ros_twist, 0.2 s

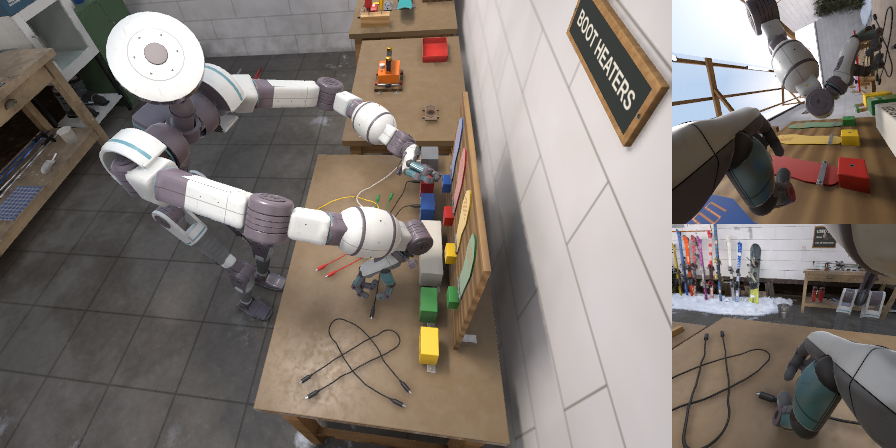R 801 -193 43, 8 -49 -87, -98 -19 2, 10, tips 24 36 133, 26 80 136, 9 55 93. L 902 173 255, 93 -36 -6, 26 78 -57, 11, tips 24 -36 133, 26 -80 136, 9 -54 93. Base. Camera 1019 -695 1127, -32 54 -78, 92 38 -11

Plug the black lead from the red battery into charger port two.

right_twist: {linear: {x: 0.020, y: -0.053, z: -0.047}, angular: {x: 0.00, y: -0.05, z: -0.08}}
right_gripper: {position: 0.010}
right_thumb: {thumb_x: 0.000, thumb_y: 0.000, thumb_z: 0.000}
right_index: {index_x: 0.000, index_y: 0.000, index_z: 0.000}
right_middle: {middle_x: 0.000, middle_y: 0.000, middle_z: 0.000}
left_twist: {linear: {x: 0.000, y: 0.000, z: 0.000}, angular: {x: 0.00, y: 0.00, z: 0.00}}
left_gripper: {position: 0.011}
left_thumb: {thumb_x: 0.000, thumb_y: 0.000, thumb_z: 0.000}
left_index: {index_x: 0.000, index_y: 0.000, index_z: 0.000}
left_middle: {middle_x: 0.000, middle_y: 0.000, middle_z: 0.000}
cmd_vel: {linear: {x: 0.000, y: 0.000}, angular: {z: 0.00}}
